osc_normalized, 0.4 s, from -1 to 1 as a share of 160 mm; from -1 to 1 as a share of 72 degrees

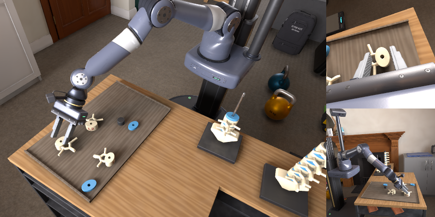R 802 -198 55, 67 9 -73, 13 -99 0, 43. Base. Camera 988 310 716, -59 -35 -73, -59 80 9

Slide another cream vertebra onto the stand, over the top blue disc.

[-0.001, 0.003, -0.047, 0.000, 0.000, 0.000, 0.23, 0.000, 0.000, 0.000]
